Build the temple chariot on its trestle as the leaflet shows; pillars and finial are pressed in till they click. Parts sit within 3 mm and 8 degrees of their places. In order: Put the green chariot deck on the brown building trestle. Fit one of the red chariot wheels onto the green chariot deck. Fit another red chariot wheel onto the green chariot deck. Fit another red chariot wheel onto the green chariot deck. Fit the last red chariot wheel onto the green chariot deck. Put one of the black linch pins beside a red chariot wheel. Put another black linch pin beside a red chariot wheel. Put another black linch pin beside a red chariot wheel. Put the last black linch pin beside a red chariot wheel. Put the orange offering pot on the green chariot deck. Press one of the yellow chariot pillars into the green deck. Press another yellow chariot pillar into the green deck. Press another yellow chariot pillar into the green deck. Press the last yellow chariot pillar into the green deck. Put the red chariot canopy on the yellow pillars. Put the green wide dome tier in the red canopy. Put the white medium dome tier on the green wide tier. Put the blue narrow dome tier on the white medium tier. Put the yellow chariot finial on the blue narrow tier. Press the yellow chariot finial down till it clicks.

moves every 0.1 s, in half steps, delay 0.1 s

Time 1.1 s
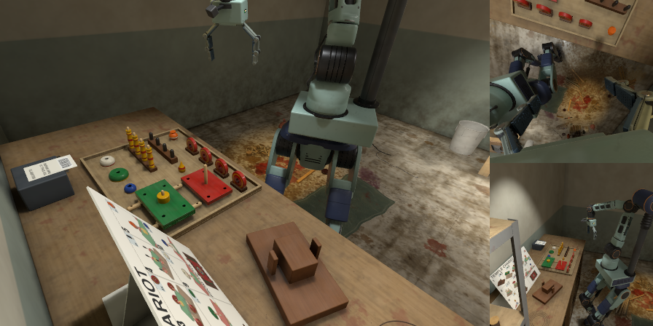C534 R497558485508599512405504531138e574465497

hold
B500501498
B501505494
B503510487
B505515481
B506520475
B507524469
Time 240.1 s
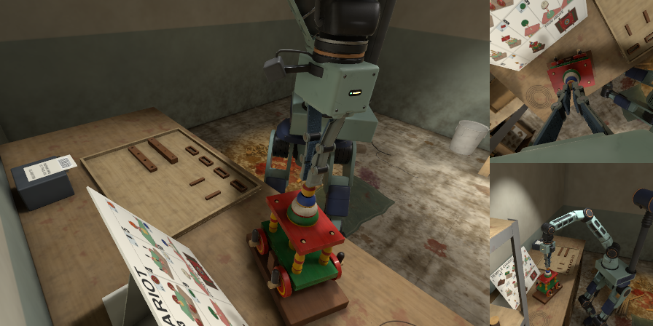C534 R536566345500600500465500594007e525488433

R500522500
R501528498
R500528500
R500526500
R500516500
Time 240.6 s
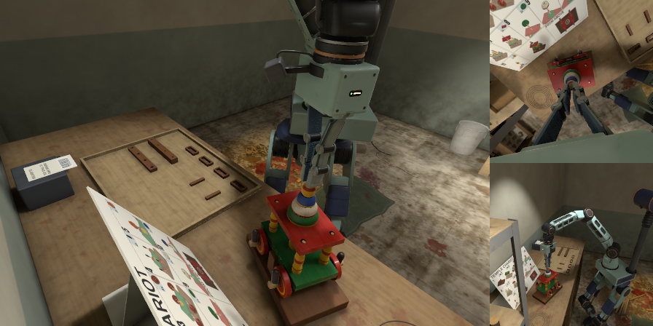C534 R536567345500600499465501594007e524488433

R502504501
R502500501
hold
hold
hold
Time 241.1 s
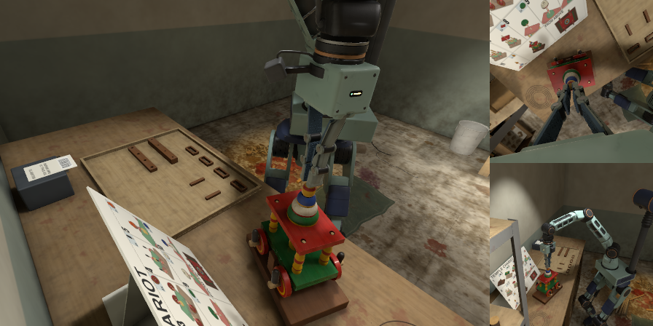C534 R536567345500600500465500594007e525488433

R502500501500500500525
hold
hold
hold
hold
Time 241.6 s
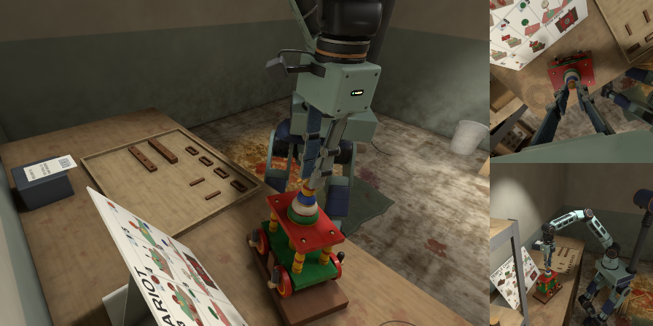C534 R537567345500600500465500594032e525487433

hold
R498498499
R500486500
R499470502
R497454521
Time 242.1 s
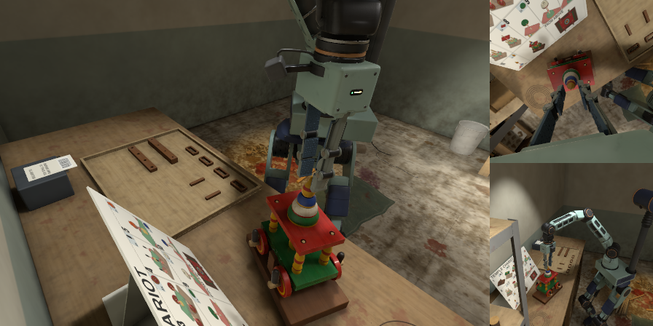C534 R537565345500600500465501594032e525487433

R492444542500500500518
R486456570
R483478587
R480492597502500501500
R481496595
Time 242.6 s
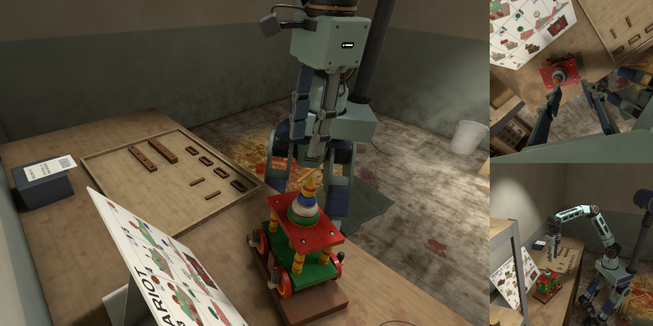C534 R533555358500600499465501594050e527479447

R484498585
R484500574e515484564
R489500554
R493500534503500499500
R498500514
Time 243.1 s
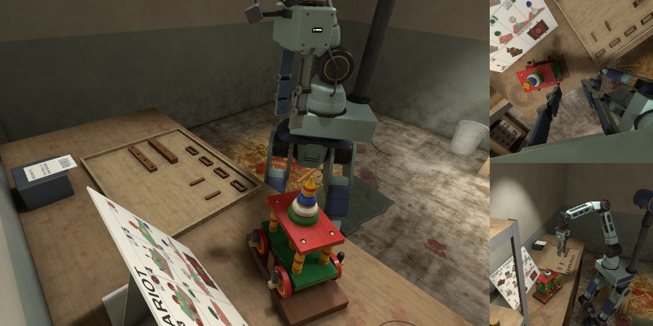C534 R529554379500600499465501594050e532472468

R500500504
hold
R500500500
hold
hold
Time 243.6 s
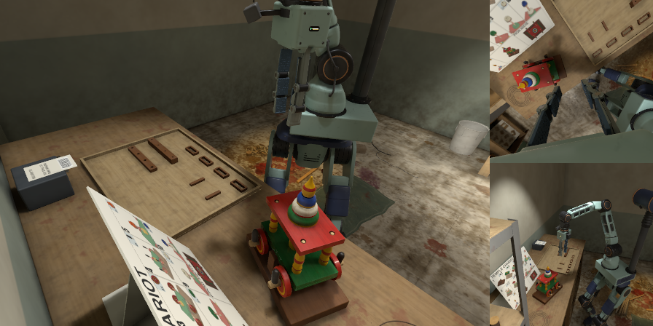C534 R528554381500600500465500594050e533472469

hold
hold
hold
hold
hold
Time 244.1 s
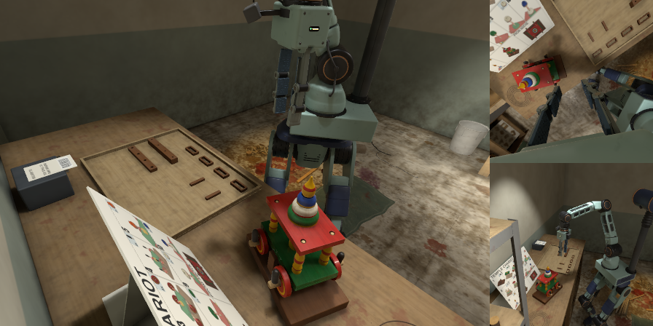C534 R528554381500600500465500594050e533472469

done
